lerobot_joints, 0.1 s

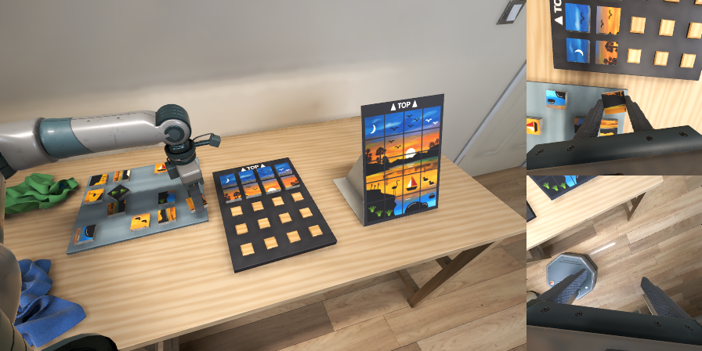R joints 3 112 5 127 -67 83 -144, 386 -462 274, 0 0 -100, 0 -100 0, 128. L joints 76 62 -84 117 81 -87 12, 513 346 63, 0 0 -100, -68 -73 0, 50. Torso joints 632. Base. Head 17 44. Camera 132 24 611, 69 21 -70, 29 -96 0
{"right_j1.pos": 3.0, "right_j2.pos": 112.3, "right_j3.pos": 4.7, "right_j4.pos": 127.1, "right_j5.pos": -67.4, "right_j6.pos": 82.7, "right_j7.pos": -144.1, "right_grip.pos": 100, "left_j1.pos": 75.5, "left_j2.pos": 62.2, "left_j3.pos": -83.8, "left_j4.pos": 117.5, "left_j5.pos": 80.9, "left_j6.pos": -87.2, "left_j7.pos": 12.1, "left_grip.pos": 39, "t1.pos": 632.4, "forward.pos": 0.0, "left.pos": 0.0, "turn_left.pos": 0.0, "pan.pos": 17.0, "tilt.pos": 44.0}

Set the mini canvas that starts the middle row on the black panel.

{"right_j1.pos": 3.0, "right_j2.pos": 112.3, "right_j3.pos": 4.7, "right_j4.pos": 127.1, "right_j5.pos": -67.4, "right_j6.pos": 82.7, "right_j7.pos": -144.1, "right_grip.pos": 100, "left_j1.pos": 75.7, "left_j2.pos": 58.6, "left_j3.pos": -82.3, "left_j4.pos": 117.6, "left_j5.pos": 81.3, "left_j6.pos": -89.4, "left_j7.pos": 35.1, "left_grip.pos": 34, "t1.pos": 632.4, "forward.pos": -0.1, "left.pos": 0.1, "turn_left.pos": 0.0, "pan.pos": 17.0, "tilt.pos": 44.0}
